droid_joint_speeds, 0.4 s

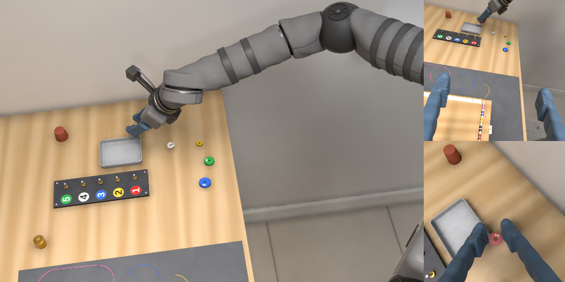R joints 80 14 -101 63 -136 59 37, 762 -44 52, 55 11 -83, 20 -98 0, 20. L joints -14 44 45 137 -113 105 -56, 367 318 261, 50 -66 -56, -77 -63 5, 124. Camera 115 507 1193, 34 -44 -83, -83 -56 -4

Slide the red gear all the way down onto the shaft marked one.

[0.06, -0.14, -0.14, 0.22, -0.41, 0.58, 0.84, 0.88, 0.00, 0.00, 0.00, 0.00, 0.00, 0.00, 0.00, 0.00]
